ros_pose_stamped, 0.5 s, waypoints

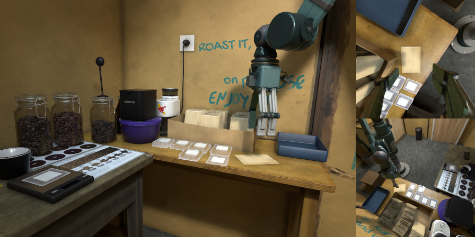R 614 -580 851, 1 1 -100, -48 88 1, 104. Camera 569 243 1021, 39 -90 -19, -92 -40 2
pose: {position: {x: 0.6145, y: -0.5798, z: 0.8511}, orientation: {x: -0.246, y: 0.969, z: 0.005, w: 0.005}}
gripper: {position: 0.1043}

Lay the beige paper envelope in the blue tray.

pose: {position: {x: 0.6204, y: -0.5863, z: 0.8071}, orientation: {x: -0.253, y: 0.967, z: 0.001, w: 0.001}}
